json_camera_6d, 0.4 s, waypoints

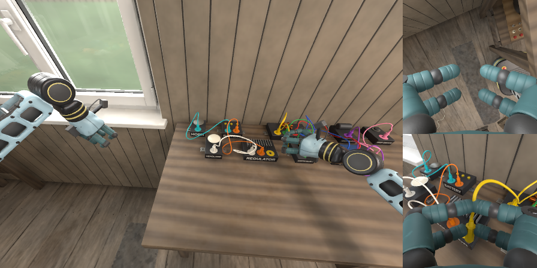R 310 9 574, -49 -29 82, 86 -33 39, 0, tips 19 -2 107, 19 8 107, -19 12 106, -19 -10 106. L -338 29 534, 7 62 78, 91 28 -31, 22, tips 19 19 109, 19 -19 109, -19 -19 109, -19 19 109. Base. Camera 528, 0 -74 -68
{"right": {"position": [0.310, 0.009, 0.574], "rotation": [-0.156, -0.899, -0.410, 0.859, -0.328, 0.393], "gripper": 0.000, "thumb": [0.019, -0.002, 0.107], "index": [0.019, 0.008, 0.107], "middle": [-0.019, 0.012, 0.106], "ring": [-0.019, -0.010, 0.106]}, "left": {"position": [-0.338, 0.029, 0.534], "rotation": [0.412, -0.735, 0.540, 0.908, 0.282, -0.309], "gripper": 0.022, "thumb": [0.019, 0.019, 0.109], "index": [0.019, -0.019, 0.109], "middle": [-0.019, -0.019, 0.109], "ring": [-0.019, 0.019, 0.109]}, "base": [0.000, 0.000, 0.000]}

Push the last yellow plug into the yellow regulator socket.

{"right": {"position": [0.282, 0.016, 0.610], "rotation": [-0.070, -0.814, -0.577, 0.861, -0.341, 0.377], "gripper": 0.000, "thumb": [0.019, 0.012, 0.094], "index": [0.019, -0.012, 0.085], "middle": [-0.019, -0.009, 0.086], "ring": [-0.019, 0.010, 0.086]}, "left": {"position": [-0.338, 0.029, 0.534], "rotation": [0.411, -0.734, 0.540, 0.908, 0.283, -0.308], "gripper": 0.022, "thumb": [0.019, 0.020, 0.109], "index": [0.019, -0.020, 0.109], "middle": [-0.019, -0.020, 0.110], "ring": [-0.019, 0.019, 0.109]}, "base": [0.000, 0.000, 0.000]}
